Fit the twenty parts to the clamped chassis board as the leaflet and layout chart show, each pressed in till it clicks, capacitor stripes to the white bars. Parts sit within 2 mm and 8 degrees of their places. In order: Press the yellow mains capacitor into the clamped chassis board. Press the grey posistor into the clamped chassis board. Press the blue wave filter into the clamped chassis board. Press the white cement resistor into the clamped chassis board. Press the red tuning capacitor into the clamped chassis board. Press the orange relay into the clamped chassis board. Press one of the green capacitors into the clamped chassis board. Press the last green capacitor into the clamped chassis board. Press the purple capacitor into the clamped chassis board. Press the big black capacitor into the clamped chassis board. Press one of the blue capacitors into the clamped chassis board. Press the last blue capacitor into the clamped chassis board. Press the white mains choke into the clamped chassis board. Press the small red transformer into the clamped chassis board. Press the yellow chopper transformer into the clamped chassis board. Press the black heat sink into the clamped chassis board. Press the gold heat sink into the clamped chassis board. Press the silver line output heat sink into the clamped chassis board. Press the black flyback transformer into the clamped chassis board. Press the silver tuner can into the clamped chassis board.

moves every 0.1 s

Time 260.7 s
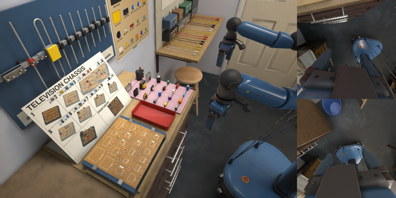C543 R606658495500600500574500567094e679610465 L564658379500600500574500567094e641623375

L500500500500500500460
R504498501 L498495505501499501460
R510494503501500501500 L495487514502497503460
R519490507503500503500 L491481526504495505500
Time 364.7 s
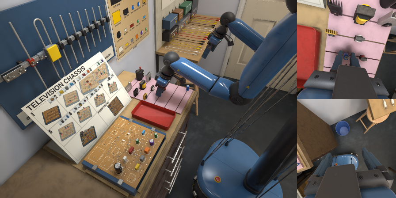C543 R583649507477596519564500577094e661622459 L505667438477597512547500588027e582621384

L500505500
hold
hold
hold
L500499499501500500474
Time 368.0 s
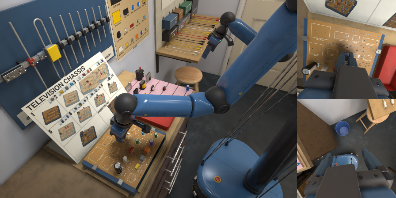C543 R583649507477596519564500577094e661622459 L462657360477597512547500588015e553612367

L499501498
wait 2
L501500500
L501501500
L501503500
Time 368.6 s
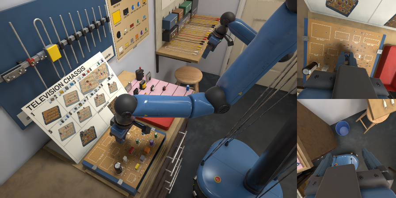C543 R583649507477596519564500577094e661622459 L462658360477597512547500588015e553612367

L500504501
L501506500
L500508500
L500510500
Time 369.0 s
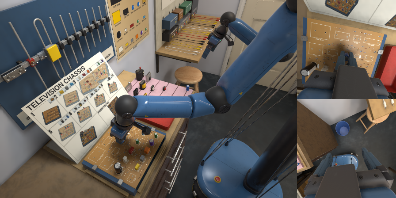C543 R584649508477595519564500577094e661622459 L462659360476596512547500588015e553612367

L500512500
hold
hold
L501504500
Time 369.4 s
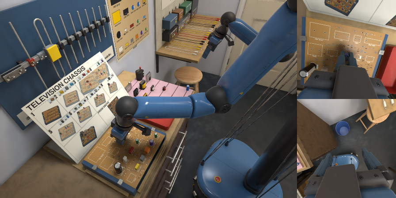C543 R584649508477595519564500577094e661622459 L462660360476596512547500588015e553612367

L501500500
L501499500
hold
hold
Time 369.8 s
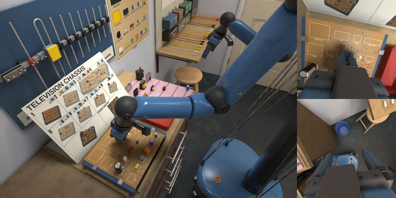C543 R583649507477596519564500577094e661623459 L462660360477597512547500588015e554612367

hold
hold
L501499500500500500512
hold
hold
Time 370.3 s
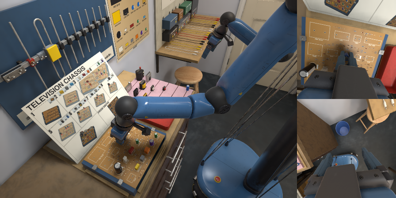C543 R583649507477596519564500577094e661622459 L462660360477596512547500588019e554612367

hold
L500499500
hold
L499497500
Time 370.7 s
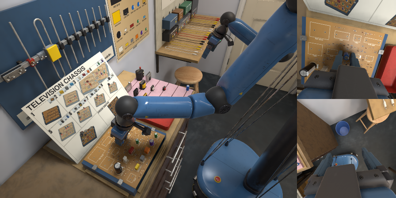C543 R584649507477596519564500577094e661622459 L462660360477596512547500588027e554612367

L500492500
L500486500
L500481500
L503481503
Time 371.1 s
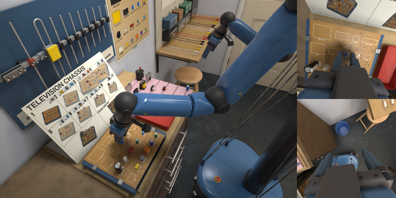C543 R583649507477596519564500577094e661622459 L462654360477596512547500588027e553612367

L507485508
L513491515
L520496522
L526499530
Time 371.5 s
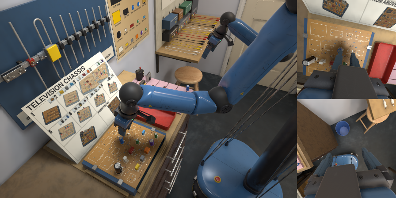C543 R583649507477596519564500577094e661622459 L468650366477596512547500588027e558614369

L531500536
L535500539
L535500540
L535500540
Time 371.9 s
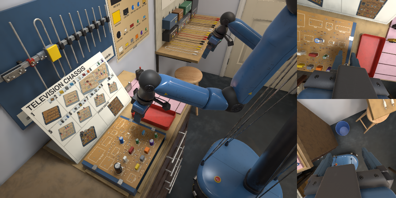C543 R584649507477596519564500577094e661622459 L483650382476596512547501588027e572619375

L535500539
L535501539
L534501540501501499500
L534500540
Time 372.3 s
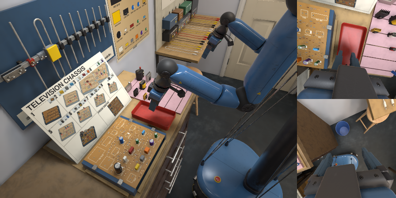C543 R583649507477596519564500577094e661622459 L498650399477597512547500588027e585622377

L535500540
L535500539
L535500539
L535501540
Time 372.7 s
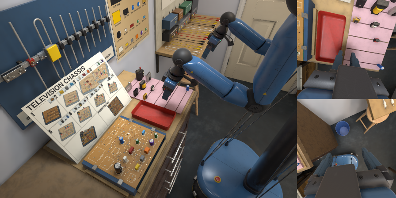C543 R584649507477596519564500577094e661622459 L514650416477597512547500588027e594623375

L534501541
L534502540
L534505540
L534510539
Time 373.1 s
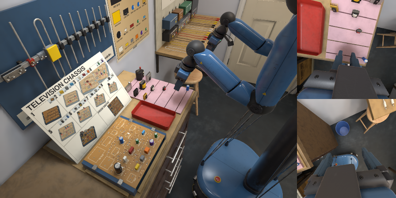C543 R584649507477596519564500577094e661622459 L530651433477597512547500588027e597623373

L531515536
L526517531
L520517524
L514515517
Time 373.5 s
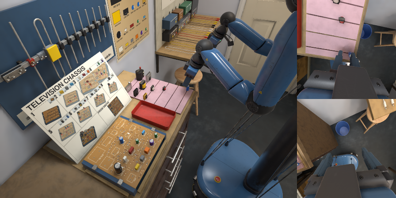C543 R584649507477596519564500577094e661622459 L542658446477597512547500588027e596623373

L508511510
L504506505
hold
hold
